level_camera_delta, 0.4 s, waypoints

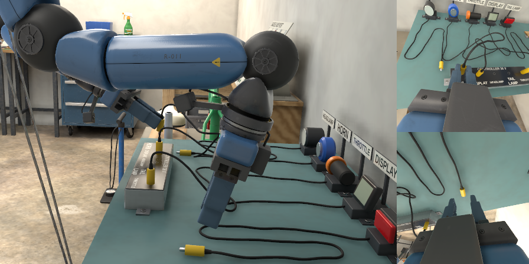R 29 268 603, -29 96 3, -10 0 -99, 36. L -88 240 1026, 83 52 -18, -21 -1 -98, 13. Base. Camera 1201, 1 25 97, 100 -4 0

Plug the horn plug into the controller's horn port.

R500500500 L501514500499499488487 B500500500
